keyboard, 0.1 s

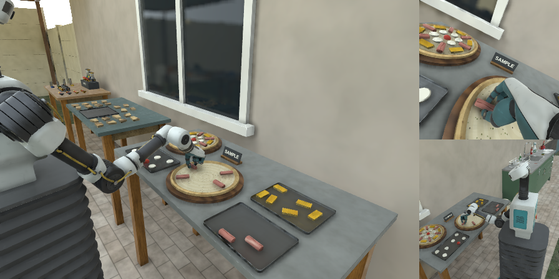R -81 543 1069, -16 97 20, 78 0 62, 6, tips 15 32 125, 15 63 125, 6 44 69, -10 41 61, -22 40 55. Base. Camera 585, 0 36 93, 100 0 0

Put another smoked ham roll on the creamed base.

> x6
